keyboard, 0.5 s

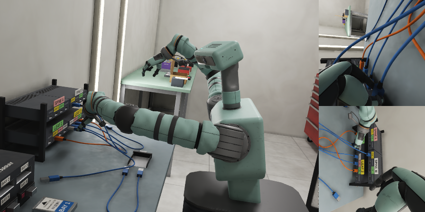R -20 248 1625, -22 87 45, -89 0 -45, 26, tips 13 12 104, 13 66 105, 5 36 62. L -282 476 1424, -58 81 8, -15 0 -99, 7, tips 12 -25 104, 13 -51 105, 6 -38 53. Base. Camera 561, 3 23 97, 99 -11 0

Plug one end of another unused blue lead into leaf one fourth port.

L> a3 f10 w1 x7
